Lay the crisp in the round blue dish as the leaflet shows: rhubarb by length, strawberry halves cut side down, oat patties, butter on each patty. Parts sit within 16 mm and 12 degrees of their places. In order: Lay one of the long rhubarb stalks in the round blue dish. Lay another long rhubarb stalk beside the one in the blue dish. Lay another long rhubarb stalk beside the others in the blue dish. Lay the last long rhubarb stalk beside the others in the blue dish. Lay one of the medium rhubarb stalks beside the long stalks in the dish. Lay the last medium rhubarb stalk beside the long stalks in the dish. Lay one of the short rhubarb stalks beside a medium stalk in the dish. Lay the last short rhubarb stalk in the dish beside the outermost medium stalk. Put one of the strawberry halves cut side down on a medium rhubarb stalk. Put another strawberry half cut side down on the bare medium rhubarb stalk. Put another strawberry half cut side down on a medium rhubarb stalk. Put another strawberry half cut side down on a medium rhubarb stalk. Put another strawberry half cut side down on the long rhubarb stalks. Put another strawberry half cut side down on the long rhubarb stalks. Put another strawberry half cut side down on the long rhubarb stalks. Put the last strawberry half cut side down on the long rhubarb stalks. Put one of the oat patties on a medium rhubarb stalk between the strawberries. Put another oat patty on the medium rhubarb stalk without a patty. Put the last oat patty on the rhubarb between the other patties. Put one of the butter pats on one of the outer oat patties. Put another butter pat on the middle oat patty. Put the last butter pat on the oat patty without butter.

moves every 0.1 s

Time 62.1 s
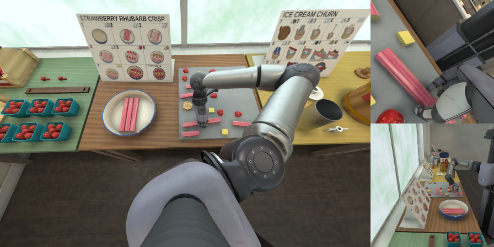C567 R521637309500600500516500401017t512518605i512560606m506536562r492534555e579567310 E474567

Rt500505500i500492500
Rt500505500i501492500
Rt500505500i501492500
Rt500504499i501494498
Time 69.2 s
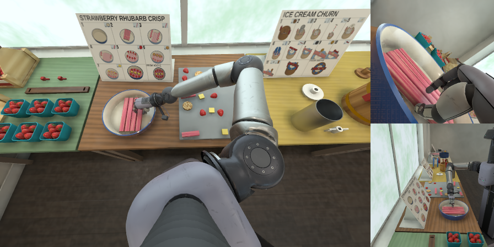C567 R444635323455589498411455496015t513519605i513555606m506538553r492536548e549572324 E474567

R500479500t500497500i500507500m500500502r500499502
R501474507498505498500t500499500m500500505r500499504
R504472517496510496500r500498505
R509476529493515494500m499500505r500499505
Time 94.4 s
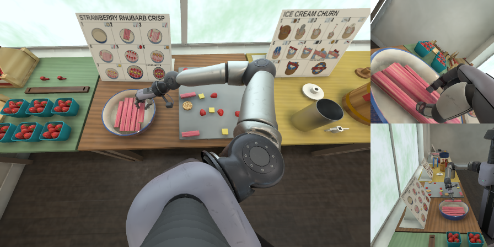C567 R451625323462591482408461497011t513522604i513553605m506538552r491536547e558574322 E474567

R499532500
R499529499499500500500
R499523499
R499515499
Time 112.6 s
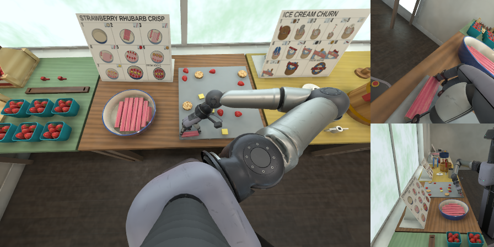C567 R506637295504595468401500489054t513495604i513586605m505536560r492534554e593571293 E474567

R500497500m500500497
R500493500500500500500t500513502r500500498
R500486500i500491502m500500497r500500498
R498480500500501500500
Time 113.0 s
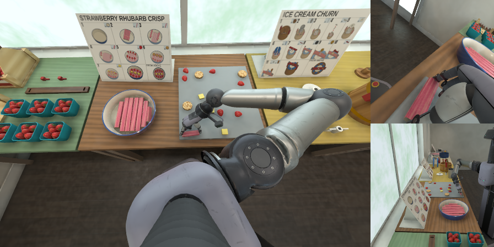C567 R507635295504595468401500489054t513494604i513585605m505536557r492534551e594571292 E474567

R493476507501505500500m500500497r500500498
R487474517503511499500
R479477528504517498500
R472481536504521498500t501515502i500493502m500501498r500501498
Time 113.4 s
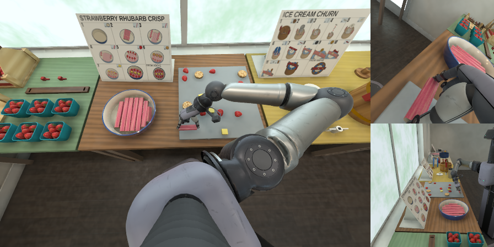C567 R502627302501596470400502502054t513494604i513585605m505537554r492534549e594570292 E474567

R466487541504524498500
R462490542504524499500
R459493541504525499500
R457495539504525500500i499491502r500501499e470496534
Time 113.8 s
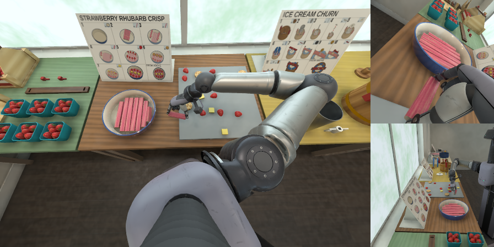C567 R490624315496597475404503529054t513496605i513586605m505537553r492535548e587568302 E474567

R454496536504525500500e466497534
R451498532503525501500
R449498529503525501500
R447499525503525501500t500511502i501489503
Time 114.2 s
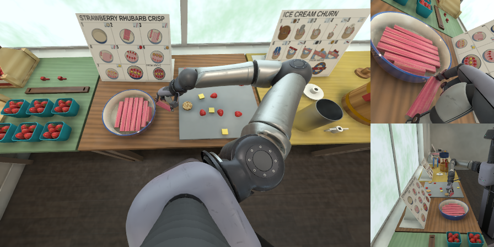C567 R475623326489597480416502554053t513496605i512587604m505537553r492536547e575567313 E474567

R445500520502525501500
R443500516502525502500e444505527
R442500511502525502500
R441499506501525502500
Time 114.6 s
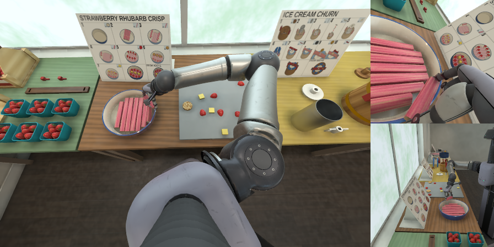C567 R457623332483597485434500575054t513495605i513586605m505537553r492536547e557567322 E474567

R441499501501525502500
R441500497500525503500
R441500493500525503500e431511503
R442500489500525504500
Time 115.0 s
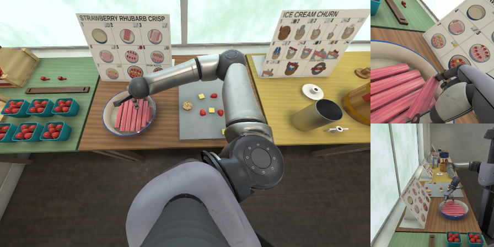C567 R438623332477597490457499590054t513495605i513586605m505537553r492536547e535569326 E474567

R443499484499525504500
R444499481499524504500
R447499479498523504500
R451499479499522504500e439508477
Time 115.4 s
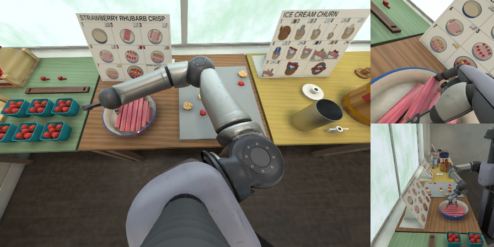C567 R420623327471596495483500599054t513495605i513586605m505537553r492536547e513572323 E474567

R461499482499518503500e451507478
R472500485499513503500e465507482
R484499491
hold
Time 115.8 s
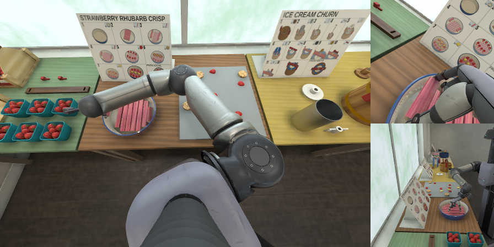C567 R410623323468595498497501600054t513495605i513586605m505537553r492536547e499574317 E474567

R497499498
hold
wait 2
R501500499500501500500
R501501499
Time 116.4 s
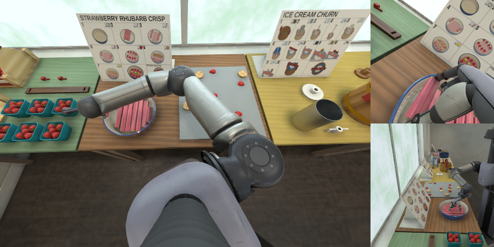C567 R410623322468595498498501600054t513495605i513586605m505537553r492536547e498574316 E474567

R501510499501500500500
R501521499502500500500
R501531499502500501500
R501534499502500501500
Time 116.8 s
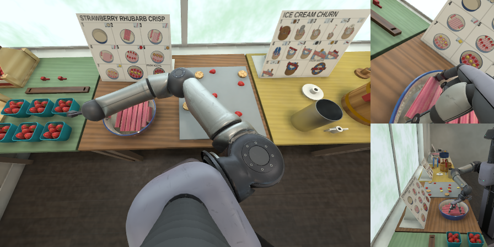C567 R410629322468595500498499600054t513495605i513586605m505537553r492536547e498576316 E474567

R501530499e498518496
R501523498501500500500
R502515499
R502510499
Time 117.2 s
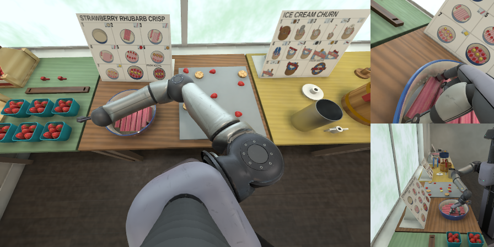C567 R411638322467594501498498600054t513495605i513586605m505537553r492536547e498581315 E474567

hold
hold
hold
hold
R500500499t500507501i500495501
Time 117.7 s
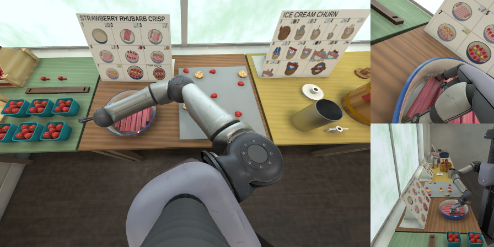C567 R411639322467594501498498600054t514495605i513586605m505537553r492536547e498582315 E474567

R500498499t500501500i500499500
R500495499t500499500i500501500
R500491499t500498500i500503499
R500484500t500499500i500504499
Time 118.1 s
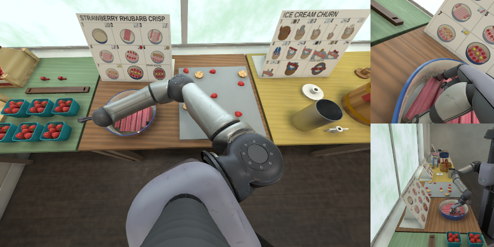C567 R411637322467594501498498600059t514491604i513587604m505537553r492536547e498581315 E474567

R501479500
R506477503500500499500t500499499m500499503r500499502
R510480505500500498500t499499500m500500505r500499504
R510485505m500500505r500499504
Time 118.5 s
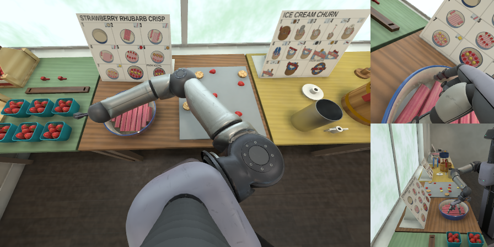C567 R413631324468595501498498600060t513490603i513590604m505537557r492535550e500577317 E474567

Rt499499500m500500505r500499505
Rm500500504r500499504
Rm500500503r500499503
Rm500500502r500500502
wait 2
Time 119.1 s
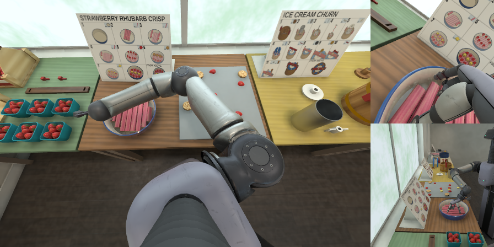C567 R414629324469595501498498600061t513490603i513590604m505537562r492534555e501576318 E474567

hold
hold
R501500499
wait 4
R505493502500500499500t500508501i500492502
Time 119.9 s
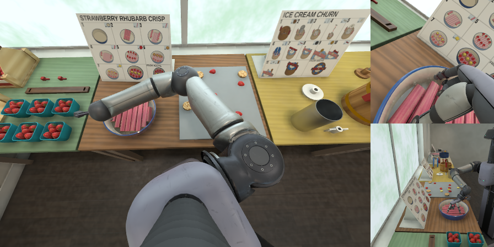C567 R414630324469595501498498600060t513490603i513589604m505537562r492534555e501576318 E474567

R514488507500500498500t500511501i500488502e512495507
R530485516501499496500t500513501i500485501e528492514
R546486525501499495500t500512500i500488500e544489519
R557488531501499494500t500502500i500499500e554487520
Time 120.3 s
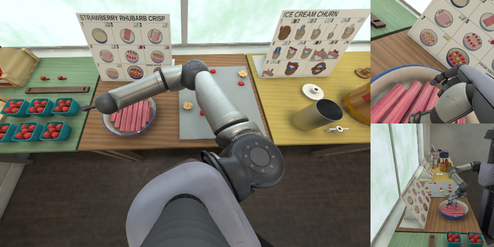C567 R424625330473596502497497600036t513505605i513572605m505537562r492534555e508573321 E474567

R562491534500499493500t500507500i500495500m500500499r500500499e558488517
R563495534500499493500t500501500i499500500m500500501r500500501e560489513
R563497534500499493500t500505500i500495500m500499500r499500500e560490509
R564499534500499493500t500501500i500498500m500500501r500500501e559492504
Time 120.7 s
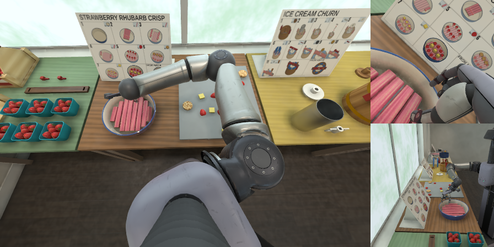C567 R445623341480598501496498600032t513509605i513570606m505536562r491534555e527569326 E474567

R564499534500499493500t500501500e559494500
R564499534501498492500t500506499i500493499m500500498r500500498e557495496
R563499534501498492500t500501500i500498500m500500499r500500499
R563499534501499493500i500501500m500500501r500500501
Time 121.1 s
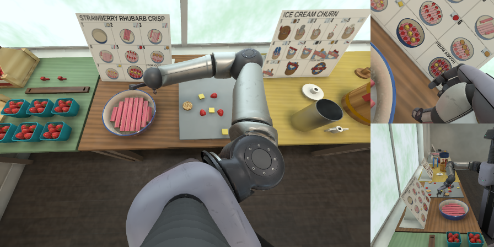C567 R466624352488599502493497600027t513511604i513566605m505537561r492534555e546568325 E474567

R563499534500499493500m500500501r500500501
R564499534500499493500
R564499534500499493500e545498482
R563499534500499493500e542502481
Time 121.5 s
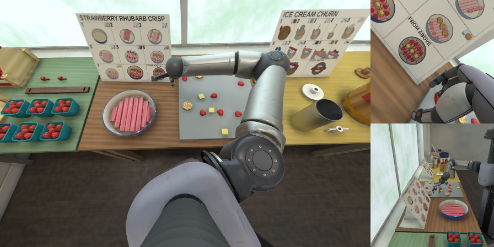C567 R488624364495600502492498600030t513510605i513568605m505537562r492534556e562566320 E474567

R563499535501499493500
R563499535501499493500
R564500535501499493500
R564500535500499493500
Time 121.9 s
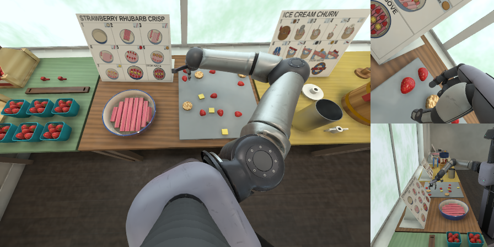C567 R509624375503600502491498600030t513510605i513568605m505537562r492534556e573566314 E474567

R564500534500499493500
R563502534500499492500
R562504534501499492500
R560508533501499493500
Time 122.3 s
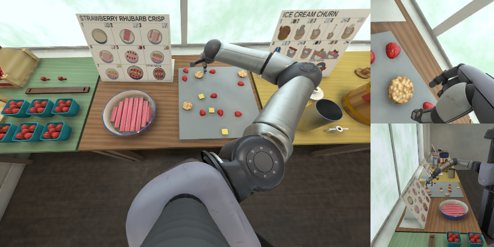C567 R529625387511599502489499599030t513510605i513568605m505537562r492534556e579566310 E474567

R555511530501499494500e506505496
R542514522500499495500e502506499
R528516514500499496500e500506500
R514511507e498504501
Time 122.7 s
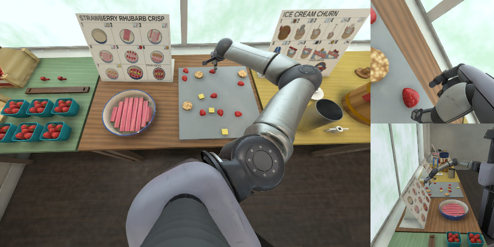C567 R543629394516599502488500599030t513510605i513568605m505537562r492534556e580567309 E474567

Re499502501
hold
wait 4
R498499499
hold
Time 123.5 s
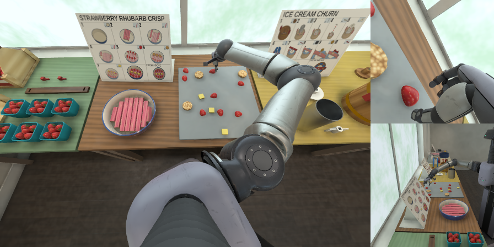C567 R544630394517599502488500599030t513510605i513568605m505537562r492534556e580568309 E474567

hold
hold
R499510500
R499519501500499500500
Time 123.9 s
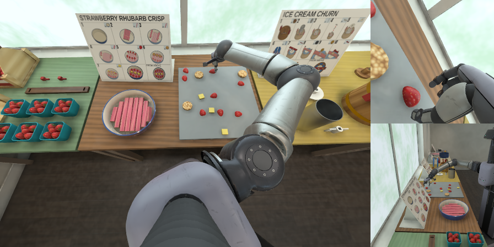C567 R544632395517599502488500599030t513510605i513568605m505537562r492534556e579568309 E474567

R499523500
R499519500
R500511499
hold
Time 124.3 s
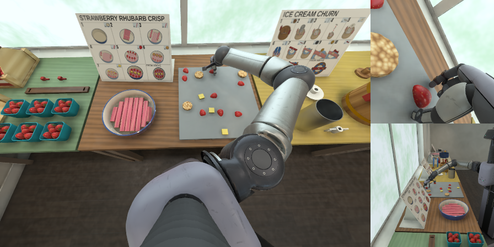C567 R543638395517599502487500599030t513510605i513568605m505537562r492534556e578569311 E474567

hold
hold
Rt500504500i500496500
Rt500505500i500495500
hold
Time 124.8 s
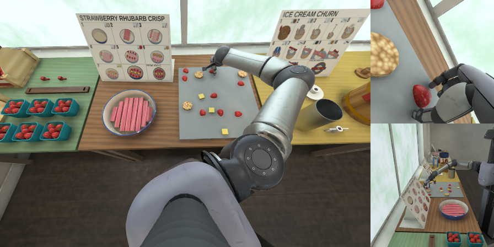C567 R544638395517599502487500599026t512512605i512566605m505537562r492534556e578569311 E474567

Rt500505500i500495500
Rt500505500i500495500
Ri500495500
Rt501505500i500494500
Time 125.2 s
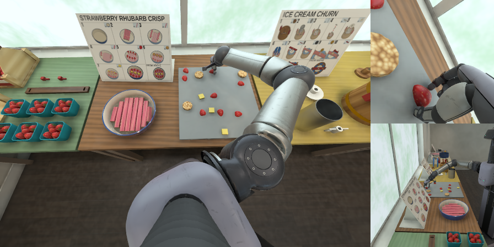C567 R544638395517599503487500599021t512515605i512561606m505536562r492534556e578569311 E474567

Rt501506500i500494500
Ri500494500
Rt501506500i501493500
Rt501507500i501495500
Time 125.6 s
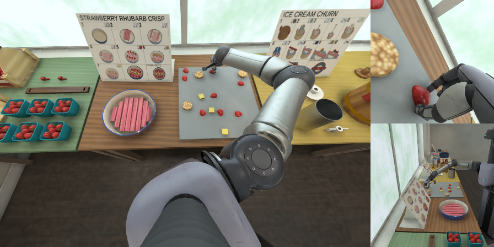C567 R544637395517599503487500599016t512518605i512557606m505536562r492534556e578569311 E474567

Rt501505499i501495499
Rt501508498i501491497m500500498r500500498
Rt501508498m500500497
Rt501510498i501490498r500500497
R500498499m500500497
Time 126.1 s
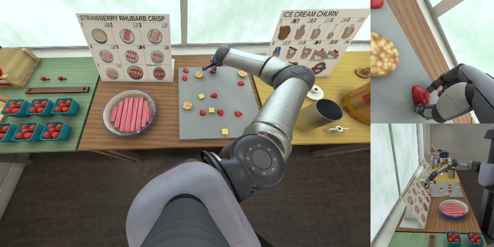C567 R544638395517599503487500599014t512519605i512555605m505537560r492534553e578569311 E474567

R500493500
R500486500m500500498r500501498
R498479499500501500500
R491473494501506500500
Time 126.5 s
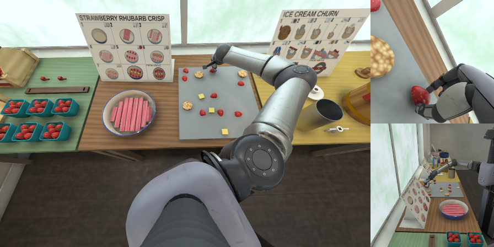C567 R544635395517599502487500599013t512520605i512555606m505537558r492535551e579568310 E474567

R482471488501512501500
R471474481501518501500
R461479475501522502500e489496509
R455485471501524502500e483498513
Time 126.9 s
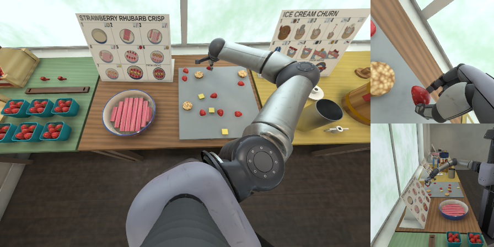C567 R536626390516599500504499600013t512520605i512555606m505537557r492535551e577566311 E474567

R452490469501525502500
R451493468501525502500
R450495468500525502500
R450497468500525501500
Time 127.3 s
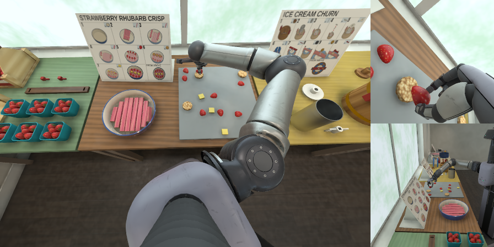C567 R520624380513599497532499595013t512520605i512555606m505537557r492535551e569565317 E474567

R450498468500525501500e458502520
R450499468500525501500
R451499468500525501500
R451499467499525500500
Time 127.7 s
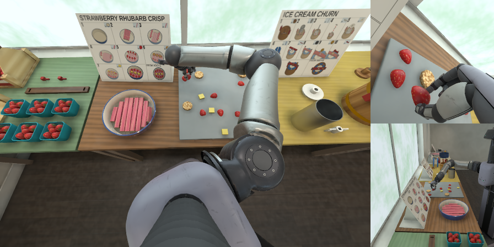C567 R504624370510599494557499582013t512520605i512555606m505537557r492535551e555566323 E474567

R450499467499524500500e443492511
R450500467499524500500e440484507
R450499468499525500500e437478502
R451499468499525500500e437478497
